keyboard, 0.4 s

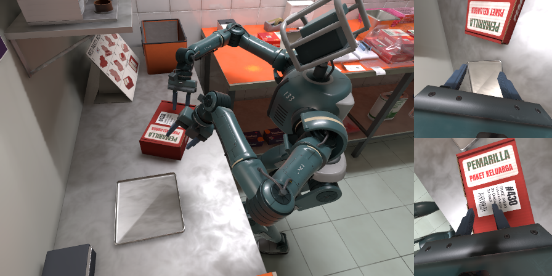R -91 660 827, -10 89 -45, -98 0 22, 41. L -74 599 584, -56 82 11, 81 57 -17, 70. Base. Camera 1588, 2 71 70, 100 -3 0

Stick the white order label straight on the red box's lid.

R> d49 r48 w52 k1 e11 z25 L> d1 r8 s8
